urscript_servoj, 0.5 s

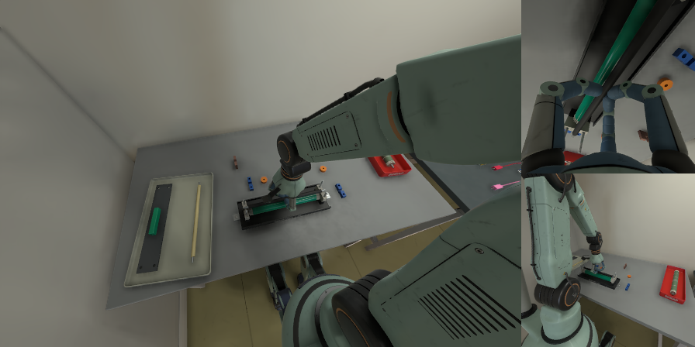R joints -10 -4 136 -3 37 12, 284 51 61, 0 0 -100, 100 -1 0, 6, tips 0 -18 132, 6 4 133, -6 5 132. Torso joints 153. Base. Head -14 56. Camera 51 193 591, 54 -14 -83, -24 -97 0
servoj([-0.1694, -0.0674, 2.3662, -0.0491, 0.6430, 0.2143])
rq_move(245)
set_thumb([0.000, -0.018, 0.132])
set_index([0.006, 0.004, 0.133])
set_middle([-0.006, 0.005, 0.132])
set_torso([0.153])
set_base([0.000, 0.000, 0.0000])
set_head([-0.2455, 0.9780])

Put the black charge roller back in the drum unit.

servoj([-0.1681, -0.0373, 2.3772, -0.0517, 0.6023, 0.2160])
rq_move(255)
set_thumb([0.000, -0.010, 0.128])
set_index([-0.002, -0.001, 0.125])
set_middle([0.002, -0.001, 0.125])
